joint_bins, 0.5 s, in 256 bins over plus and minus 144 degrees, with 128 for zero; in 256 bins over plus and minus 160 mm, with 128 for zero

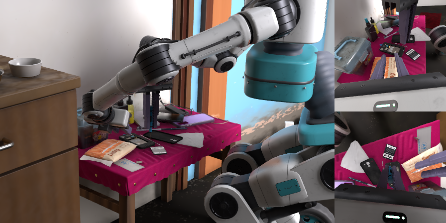R joints 42 2 -53 83 34 -107 103, 443 -4 79, 0 0 -100, 74 67 0, 13. L joints 68 37 -105 66 -25 47 -105, 509 76 80, -1 -82 -57, -100 1 0, 30. Torso joints 88. Base. Camera -95 1618 706, 27 -91 -32, -96 -29 2

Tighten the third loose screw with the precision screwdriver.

135 133 118 128 138 134 77 0 128 128 128 128 128 128 128 59 129 128 128 128
